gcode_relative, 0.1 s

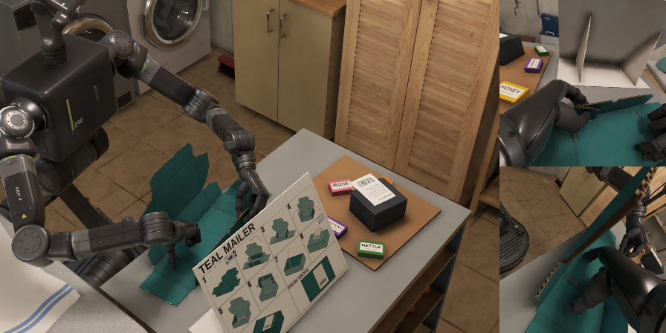R 480 -150 875, 8 3 -100, -9 100 2, 96, tips 15 -11 122, 24 104 125, 6 104 125, -10 40 66, -21 39 59. L 581 15 908, -4 -74 -67, -100 5 0, 6, tips 15 -37 122, 23 -59 124, 6 -59 124, -9 -40 58, -22 -40 53. Base. Camera 1258 -1154 2279, -37 66 -66, 88 48 -1

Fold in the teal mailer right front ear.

T1 G91 G1 X0.0 Y0.0 Z0.0 A0.0 B0.0 C0.0 S84.8
T2 G91 G1 X1.2 Y1.2 Z0.2 A0.0 B0.0 C0.0 S15.1
T2 M100 (thumb) -0.1 5.2 1.2
T2 M100 (index) 0.6 -4.6 0.2
T2 M100 (middle) -0.2 -5.3 0.1
T2 M100 (ring) 0.1 0.0 1.0
